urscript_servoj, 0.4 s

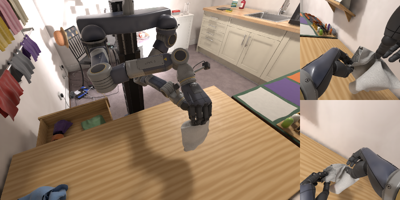R joints -1 92 -80 70 36 -82 73, 637 64 1042, 31 -2 -95, 95 -5 31, 7, tips 15 37 123, 21 58 125, 4 59 125, -13 58 121, -28 60 109. L joints 104 -40 -105 96 -62 -33 93, 617 104 944, 85 -31 -42, -38 -92 -9, 0, tips 16 -42 122, 21 -56 124, 4 -55 124, -13 -52 122, -28 -55 110. Torso joints 530. Base. Camera 879 -232 1449, -69 27 -67, 39 92 -3
servoj([-0.0120, 1.5975, -1.4044, 1.2152, 0.6197, -1.4338, 1.2686]) # right
rq_move(236) # right
set_thumb([0.015, 0.037, 0.123]) # right
set_index([0.021, 0.058, 0.125]) # right
set_middle([0.004, 0.059, 0.125]) # right
set_ring([-0.013, 0.058, 0.121]) # right
set_little([-0.028, 0.060, 0.109]) # right
servoj([1.8127, -0.7019, -1.8321, 1.6831, -1.0820, -0.5746, 1.6145]) # left
rq_move(255) # left
set_thumb([0.016, -0.042, 0.122]) # left
set_index([0.021, -0.056, 0.124]) # left
set_middle([0.004, -0.055, 0.124]) # left
set_ring([-0.013, -0.052, 0.122]) # left
set_little([-0.028, -0.055, 0.110]) # left
set_torso([0.530])
set_base([0.000, 0.000, 0.0000])

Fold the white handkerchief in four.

servoj([0.0332, 1.5947, -1.3823, 1.2544, 0.6329, -1.4243, 1.2534]) # right
rq_move(202) # right
set_thumb([0.015, 0.030, 0.125]) # right
set_index([0.021, 0.063, 0.126]) # right
set_middle([0.004, 0.063, 0.126]) # right
set_ring([-0.013, 0.064, 0.121]) # right
set_little([-0.028, 0.065, 0.109]) # right
servoj([1.7879, -0.6773, -1.8215, 1.7126, -1.0396, -0.5843, 1.5893]) # left
set_thumb([0.017, -0.047, 0.121]) # left
set_index([0.021, -0.051, 0.123]) # left
set_little([-0.028, -0.054, 0.110]) # left
set_base([0.000, 0.000, 0.0004])
